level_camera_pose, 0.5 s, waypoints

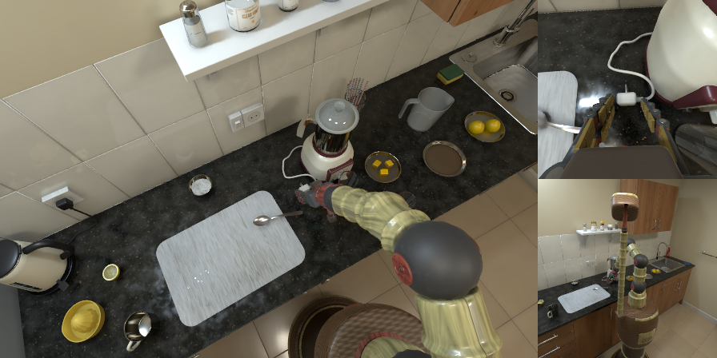R 92 1023 424, -23 87 45, 89 0 45, 54. Base. Camera 1062, -5 90 42, 100 5 0
R523756356477587545589500545054 B500500500

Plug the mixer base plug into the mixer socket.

R523756356478587545590500544014
